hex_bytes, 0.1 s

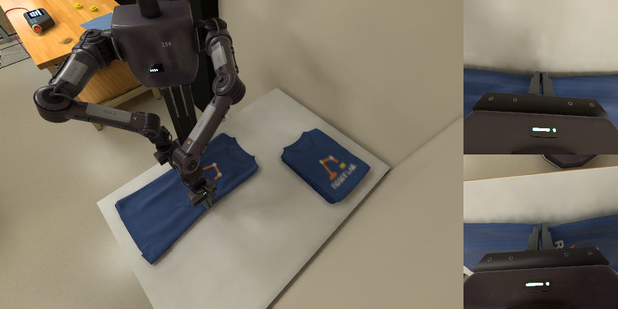R -270 906 512, 13 98 -14, 75 0 66, 5. L -97 904 316, 23 94 -26, -75 0 -66, 4. Base. Camera 942, 0 84 54, 100 0 0

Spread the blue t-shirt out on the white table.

7EA80577D800800800FEA82C808783800800800FFF800800800
